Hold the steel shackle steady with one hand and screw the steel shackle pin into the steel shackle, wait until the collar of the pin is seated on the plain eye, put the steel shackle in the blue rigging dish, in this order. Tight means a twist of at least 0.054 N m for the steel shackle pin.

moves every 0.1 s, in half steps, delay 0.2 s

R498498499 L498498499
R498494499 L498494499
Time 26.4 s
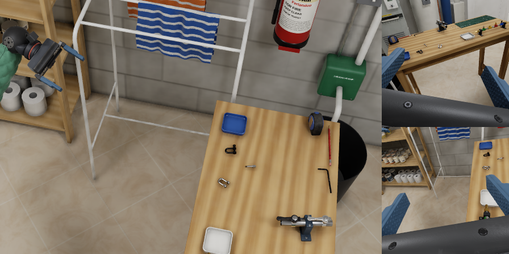C554 R511834388491529595599499510110e480931295 L426840546585514450448536422110e317932533

R498486499e501490502 L499486498e504488501
R499476498e499478502 L499474498e504478501
R499466498e499468502 L498464499e504466499
R497458497e501462502 L498458499e502460501
R498450499e507454502 L498450499e504454505
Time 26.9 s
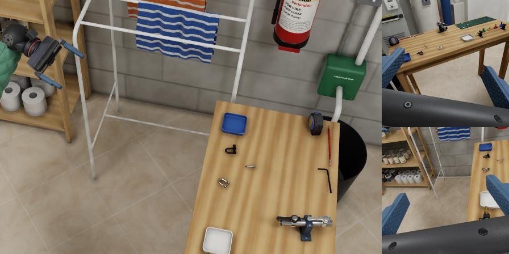C554 R511831388491529595600499510110e480928295 L426838546585514449448535422110e317930533

R498448499e509452502 L498448499e504454507
R499454498e504458501 L498454499e505458503
R499454498e504458501 L499454498e505458503
R498456499e501460502 L499456498e502458501
R498458499e499462502 L498458499e502460499
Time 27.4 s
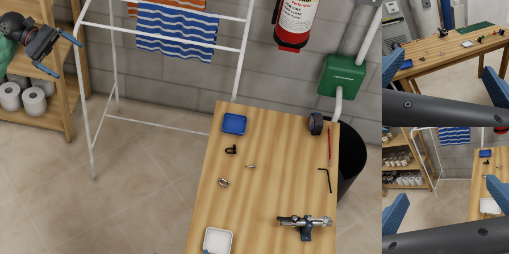C554 R511818388491529595600499510110e481916295 L426824546585514449448535422110e317918534

R498458499e501460502 L498458499e504460501
R498458499e501460502 L498458499e504460501
R497458497e501460504 L498458499e502460501
R499458496e501462504 L498458499e504460501
R499458498e501462504 L498458499e504460501
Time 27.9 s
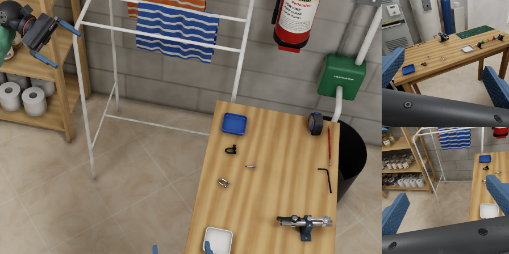C554 R511806388491529595599499510110e481904295 L426813546585514449448535422110e317907534

R498458499e501460502 L498456499e504458501
R498458499e501460502 L498458499e504460501
R498456499e502460501 L499458498e504460501
R498456499e503460503 L499456498e504458501
R498456499e501460504 L498456499e502458501
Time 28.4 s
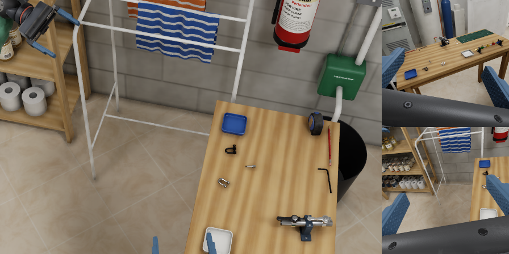C554 R511795388491529595600499510110e481893295 L426801547585514449448535422110e317895534

R499458498e501460502 L498456499e502458501
R499460496e499462502 L497458497e504460499
R497466497e493466504 L497466497e503466495
R498476499e491476505 L498476499e502474493
R498486499e495486504 L498486499e503484497
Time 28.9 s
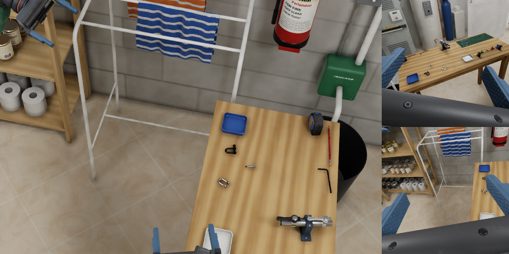C554 R511784388491529595600499510110e481882295 L426790546585514450448535422110e317884534

hold
L499496498
hold
hold
R498496499500500500460 L499496498500500500460
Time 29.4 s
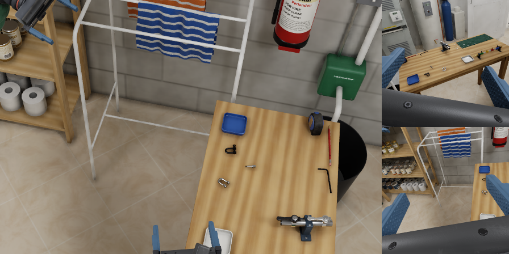C554 R511782388491529595600499510110e479879295 L426789546585514449448535422110e316881533

R501500504501500502460 L507502496501498502460
R506508513499500504460 L521512492499496502460
R514518525496500507460 L542528486500494506460
R523524535495498510460 L563540480498492509460
R526530540496498514462 L575548478497490511471e527510494
R528534546496498516500 L583554476498490513500e534510494
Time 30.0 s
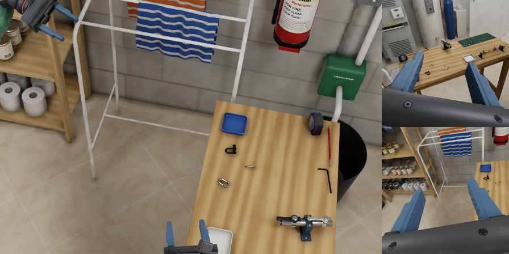C554 R513784392490530595599503510054e480879296 L432792545586517452449534421051e317881532

R528534546494500516500 L582554474499488513500e534508494
R526532547494500514500 L580552475499488511500
R524532547494500514500 L580554475497488511500
R526534547494500514500e512504534 L583554476498488513500
R528534546494498514500 L583554476498488513500
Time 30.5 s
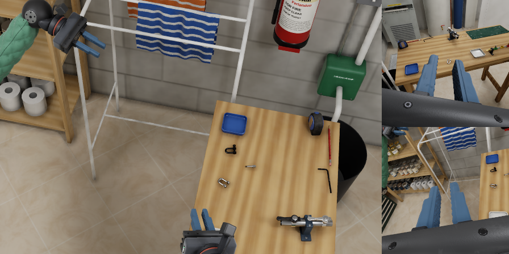C554 R520793403484533593598516511016e482879301 L452806539588525459453527416022e324884530

R528534548494498514500 L583556476498488513500
R526532547496500514500 L581554477499488513500
R527532549496500516500 L583554476499488513500
R527532549494498514500 L583552476497488511500
R526532547494498514500e514500542 L581554477497488511500
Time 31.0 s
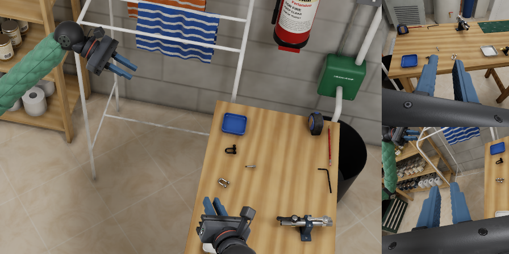C554 R529804418477535591594532511016e485880308 L478823532588535468460519410022e337886528

R526532547494500514500e511502545 L583554476499488513500
R525534549494500514500e512500542 L583554476498488513500
R526532547494500514500e514498540 L579552477498488513500
R527532549494500514500e515498544 L581554477498488513500
R525532549494500514500e513496546 L581554479499486511500
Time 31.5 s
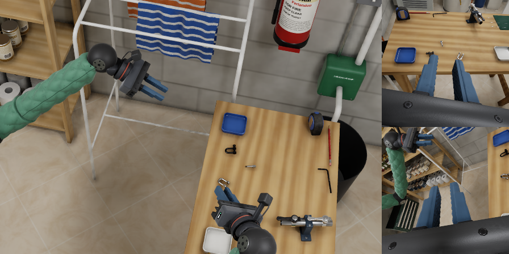C554 R538815432470537588588546511016e488880318 L502839526586545476468513406022e354888522

R527532549494498514500 L581554477499488511500
R526532547496498514500 L579552477497488511500
R525534549496500514500 L581552479498488513500
R525532549494500514500 L581554479498488513500
R525532549494500514500 L579550479499488511500e593504419
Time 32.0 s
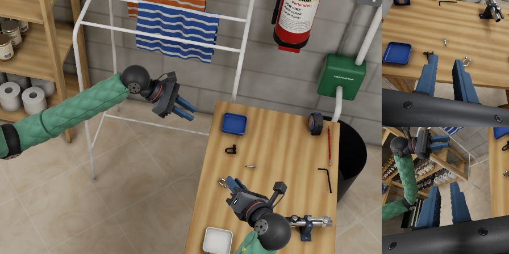C554 R546825445463536586580559509016e491879328 L525854519583554484477507403022e372889512

R525530549494500514500 L579554477499488511500e607514375
R527532549494498514500 L580554475498488513500e611504359
R527532549494498514500 L580556475498488513500e606488369
R525534551494500514500 L577562478499488511500e587476412
R525532551494500514500 L572568481499490511500
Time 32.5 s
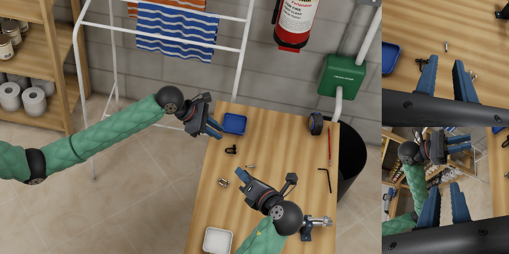C554 R554835459457535583571570507016e495877340 L548870513577563491487503401022e396891488

R523530552494500514500 L565570487498492509500
R524528547493500512500e513482559 L555572490500492506500
R520528540495500512500e512482555 L543570492
R513518530496500507500e512482540 L526552495501498502500
R507508517497500505500 L510530499500498500500
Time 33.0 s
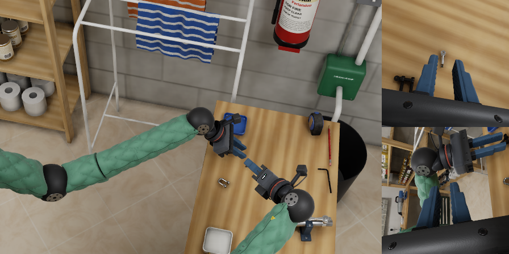C554 R562845472451533581560580503016e498873353 L568889508571570496494500400022e412885474

L502512499
hold
hold
R498498501
hold
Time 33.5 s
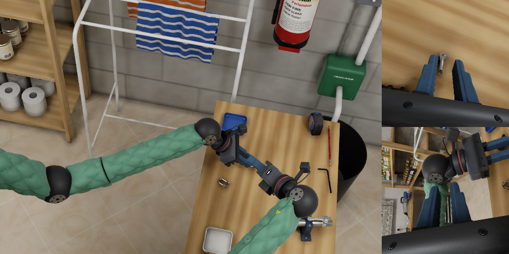C554 R564848476449532580556583502016e499871357 L572898507571571497496501400022e414884472

hold
R496494501 L496494501
R496492499 L496492501
L496494501
hold
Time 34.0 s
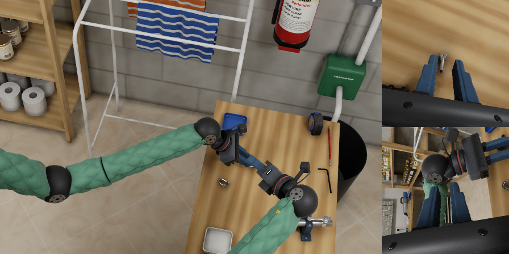C554 R564848477449532580556583502016e499871357 L572898508571571497496500400022e414884472

R496496501
hold
L500500500
L502506501500496500500
L506514500498494501500
L510520499498494501500
L509520502500494500500
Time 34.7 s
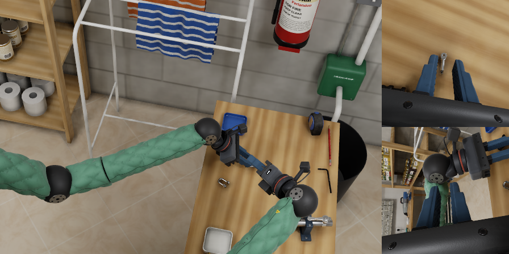C554 R564847477449532580556583502016e499871357 L573899508571571498497500400022e414884472

L502518501
L498514501
L496506501
L496500501
hold
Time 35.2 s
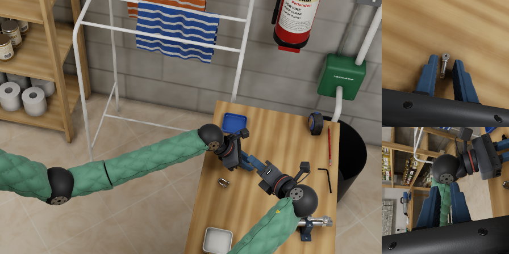C554 R564847477449532580556583502016e499871357 L575905508570571500501500400022e416883470

L498498501
hold
hold
L498496501500500500478
hold
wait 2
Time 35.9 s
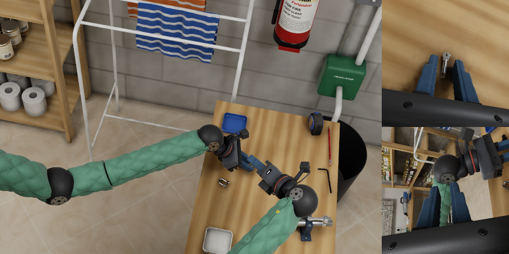C554 R564847477449532580556583502016e499871357 L575905508570571500501500400022e416883470

hold
hold
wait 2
R495500504 L496484501e512486511
R493504506 L496468499e512486513
R489510512 L493442496503506495500e508488514
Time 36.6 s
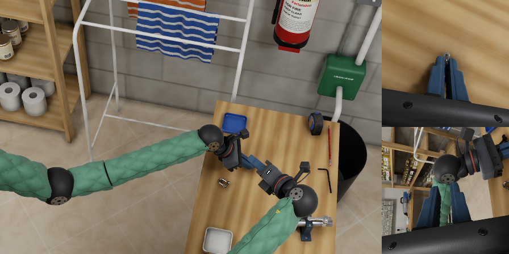C554 R564847477449532580556583502016e499871357 L575905508570571500501500400005e416883470

R488514516 L486424489505514490500e501494518
R486516517 L479426485507522488500
R486516517 L475438484508528485500
R488514516 L475448484510530483500
R489512514 L474456483510530483500
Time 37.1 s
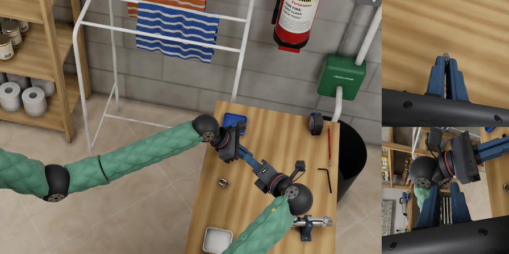C554 R562852480449532580556583502016e497873359 L572889505575566495489505401005e413884473

R491510511 L474462483510530485500
R492510509 L474460483510532483500
R492508509 L474460483510532483500e484498540
R492506509 L474460483510530483500
R492504507 L472460483511530482500
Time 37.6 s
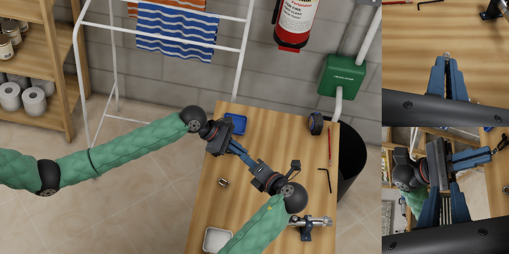C554 R560856483449532580556583502016e496874360 L565878501581555478463519409005e405888480

R493504506 L474460481511532482500
R493504506 L474460483510532485500
R492506509 L474458483510530485500
R493506506 L475462484508528485500
R493502506499500498500 L477466486506526486500
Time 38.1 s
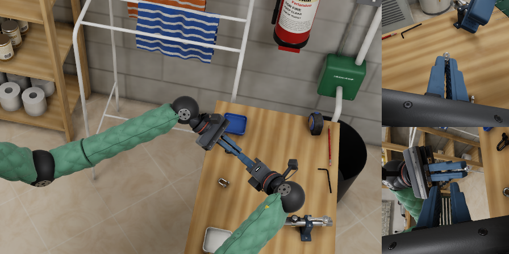C554 R559858486449532580556583502016e495875361 L558867495580545460443535426005e400888488

R495500506 L483474490505520488500
R495500504 L488484495504512493500
L493492498
hold
hold
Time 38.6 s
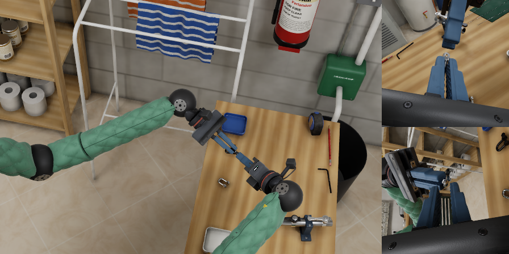C554 R558860487449533580557582502016e494875362 L554861493576540449435546439005e399887493

R497496503497502505500
R495496506493506510500
R493498510489508514500
R491498511488508516500
R489498512491506513500e498494523
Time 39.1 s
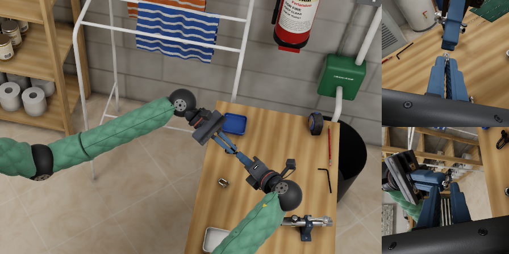C554 R558860488450533580552585497016e494875362 L554861493576540449435545439005e399887493

R491500511495504506500e498496523
R491500511
R493498506
R495498504500500500500
hold
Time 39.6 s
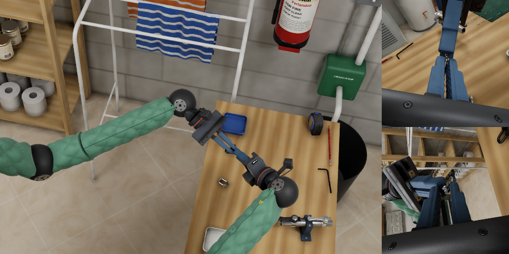C554 R556860491450534580545589490016e493876364 L554861493576540449435545439005e398887493

hold
hold
R498496501500500500485
hold
hold
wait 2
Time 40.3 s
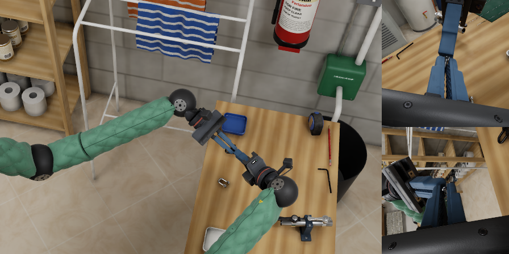C554 R556861491450534580545589490003e493876364 L554861493576540449435545439005e399887493

hold
L498496501500500500531
hold
R496496499
L496496499
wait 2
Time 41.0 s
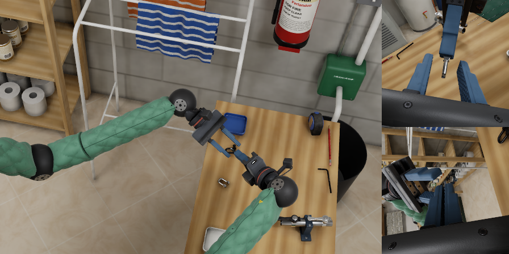C554 R556861491450534580545589490002e493876364 L554861493576540449435545439036e399887493

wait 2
L495498504
L492500509
R501494496 L487504518
R506490486 L479512529499500502500
R509486481500496494500 L477520528498498507500
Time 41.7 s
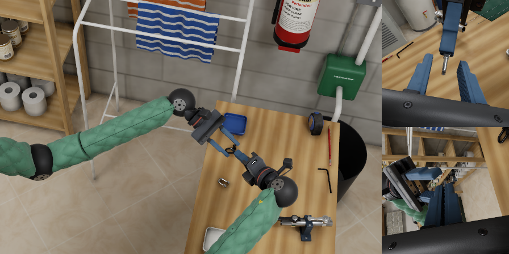C554 R556861491450534580545589490002e493876364 L553862494576540449435545439036e398887493

R508486479502492485500 L482528516498494513500
R507486481503488476500 L487530506496494516500
R504488484505486474500 L491530498495494518500
R501488489504486472500 L493528496495494518500
R500490492504484470500 L494528493495494518500
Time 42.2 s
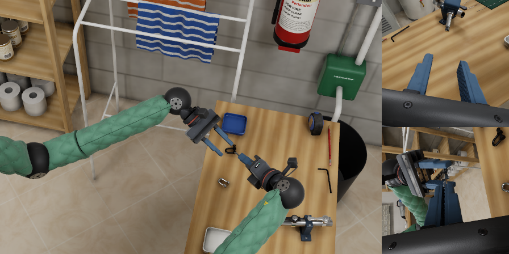C554 R559858486450539577557582496002e496873361 L549869498573547450433537436036e395888495

R500490492506484469500e515480510 L494528493495494518500
R500490492506486471500 L493528492495494518500
R498490492504486472500 L494528493495494518500
R499490490504486472500 L494528493495494518500
R500488492504484472500 L494528493497494518500e514490504
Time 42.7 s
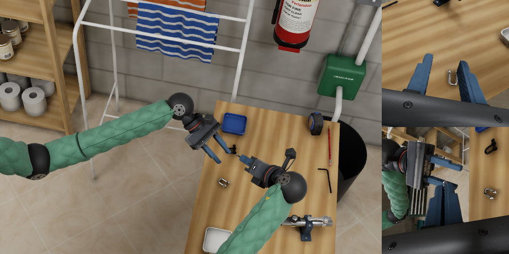C554 R560856483451549573577564509002e500870359 L548878496567556452432521430036e395888495

R500488492504484472500 L495530491497494518500
R500490492504486472500 L498536492495494518500
R499492490506486471500 L499542490495494518500
R500490492506486471500 L501544489496494514500
R500490492505486474500 L502542487496496509500
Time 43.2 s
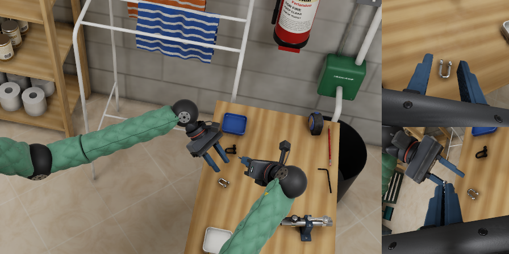C554 R560855481455558568588542522002e504866355 L548887494560564452433508426036e397888494

R498490494503488480500e507490508 L504536491498498507500
R497492497502494487500 L503522495
R498494499502496491500 L500512500
hold
hold
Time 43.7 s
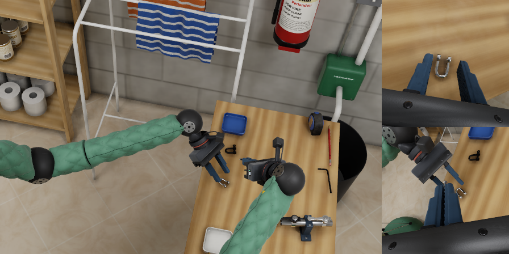C554 R561853479461564566592521533002e505864353 L550898492555568452435500424036e398888491

L498496499
hold
hold
L500502500
L503510497
L505514494
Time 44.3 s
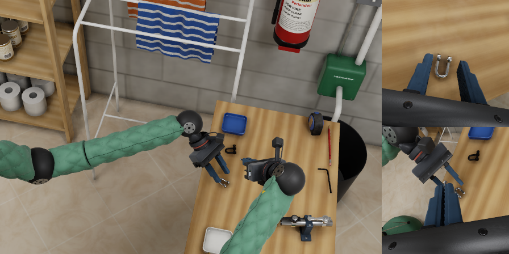C554 R561853479461564566592520534002e506864352 L550899491556568453435500424036e398888491

L503518495
L501516498
L499512498
L499506498
L498504501
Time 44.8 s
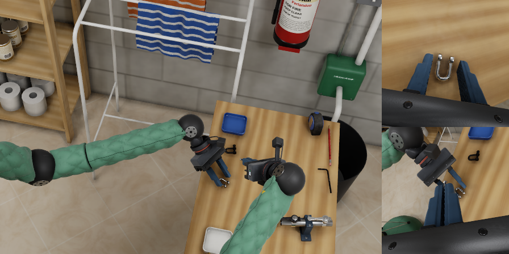C554 R561853479461564566592520534002e506864352 L551904491555568453435500424036e399889489

hold
hold
hold
L498496499500500500464
hold
hold
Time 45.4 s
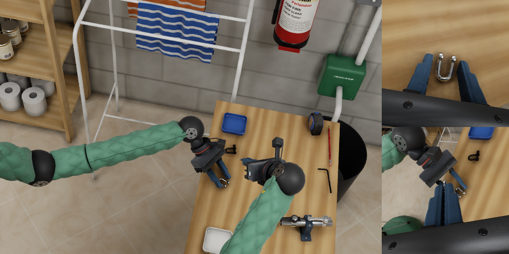C554 R561853479461564566592520534002e506864352 L551905490556568452435500424036e399889489

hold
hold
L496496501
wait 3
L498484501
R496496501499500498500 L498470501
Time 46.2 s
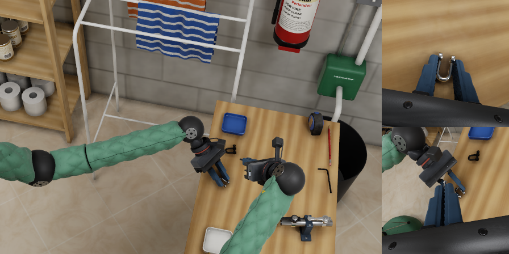C554 R561853479461564566592520534002e506864352 L551905490555568453435500424022e399889489

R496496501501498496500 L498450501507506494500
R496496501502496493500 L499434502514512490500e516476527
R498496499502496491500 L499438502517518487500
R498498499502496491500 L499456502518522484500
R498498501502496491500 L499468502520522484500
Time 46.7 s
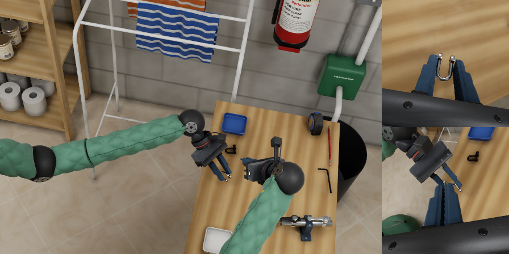C554 R561853479462565566592517536002e506864352 L552894491556569454431509428024e399887492

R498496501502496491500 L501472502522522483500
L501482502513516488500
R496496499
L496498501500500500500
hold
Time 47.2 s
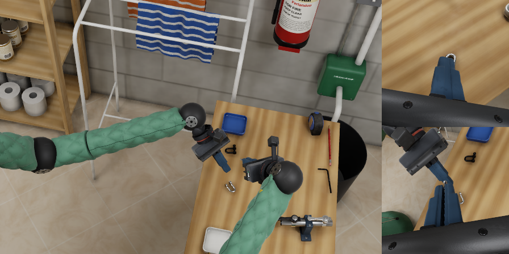C554 R561853479465567566592510539002e506863351 L552888491557569455422528444000e400884498

L496496501500500500536
R498496499 L498496499508510493500
R500496494 L498496499522528481500
R506496486 L496496501535544471500
R512496478 L497496503547558461500
R517496472 L498496501558568454500
